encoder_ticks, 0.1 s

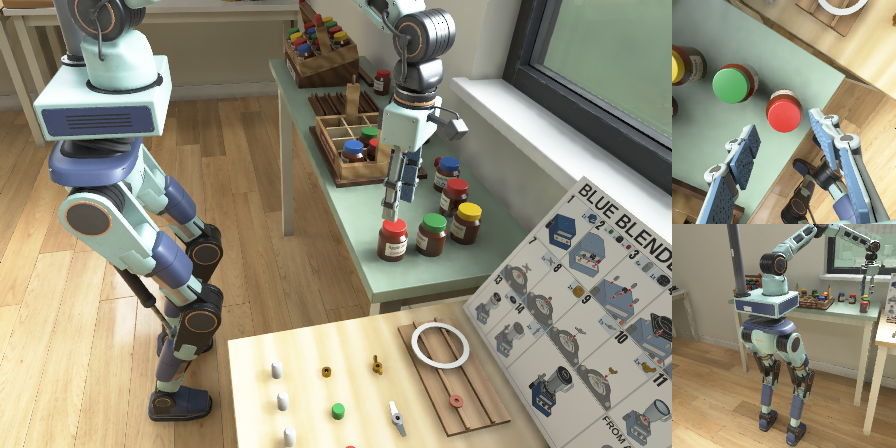R joints 16 58 -40 69 37 65 -17, 523 -380 926, 0 0 -100, -66 -75 0, 60. Torso joints 383. Base. Camera 263 -1040 1395, 18 78 -60, 98 -19 4
2236,2708,1593,2831,2467,2793,1859,60,383,0,0,2048

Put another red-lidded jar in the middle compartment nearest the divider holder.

2234,2710,1594,2834,2468,2788,1858,60,383,0,0,2048
